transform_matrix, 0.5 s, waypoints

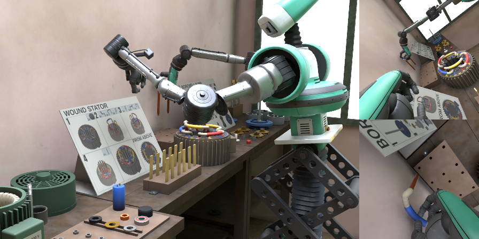R 741 -184 1018, 93 16 -34, -34 -6 -94, 0, tips 18 35 106, 19 56 109, 7 44 63, -10 42 57, -22 41 51. L 513 313 1061, 6 -28 -96, -16 94 -29, 13, tips 18 -27 106, 17 -67 108, 6 -43 74, -10 -40 66, -22 -39 60. Base. Camera -332 1619 1250, 46 -87 -18, -88 -47 1
right matrix: 0.167 -0.339 0.926 0.741 -0.986 -0.057 0.157 -0.184 0.000 -0.939 -0.344 1.018; gripper: 0.000; thumb: 0.018 0.035 0.106; index: 0.019 0.056 0.109; middle: 0.007 0.044 0.063; ring: -0.010 0.042 0.057; little: -0.022 0.041 0.051
left matrix: -0.985 -0.161 0.057 0.513 -0.171 0.944 -0.282 0.313 -0.008 -0.287 -0.958 1.061; gripper: 0.013; thumb: 0.018 -0.027 0.106; index: 0.017 -0.067 0.108; middle: 0.006 -0.043 0.074; ring: -0.010 -0.040 0.066; little: -0.022 -0.039 0.060
base: 0.000 0.000 0.000

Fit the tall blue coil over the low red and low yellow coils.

right matrix: -0.348 -0.340 0.874 0.660 -0.937 0.120 -0.327 -0.159 0.007 -0.933 -0.360 1.058; thumb: 0.020 0.052 0.096; index: 0.023 0.038 0.095; middle: 0.007 0.045 0.062; ring: -0.010 0.043 0.056; little: -0.021 0.041 0.051
left gripper: 0.014; index: 0.017 -0.067 0.107; ring: -0.010 -0.040 0.065; little: -0.021 -0.039 0.059
